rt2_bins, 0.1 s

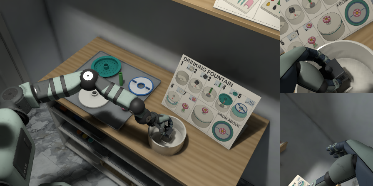R 445 -335 341, 54 83 16, 83 -55 4, 81, tips 13 -10 103, 18 89 104, 3 90 105, -11 90 102. L 686 196 85, 25 -23 -94, -66 -75 1, 35, tips 14 -15 105, 20 -62 105, 5 -62 105, -9 -36 47. Camera 503 -506 1193, 5 65 -76, 100 -8 0

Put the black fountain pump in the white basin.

0 128 128 128 128 128 128 0 128 128 128 128 128 128 128 128 128 128 128 128 128 128 121 128 128 128 193 128 128 128 128 128 128 128 128 128 128 128 128
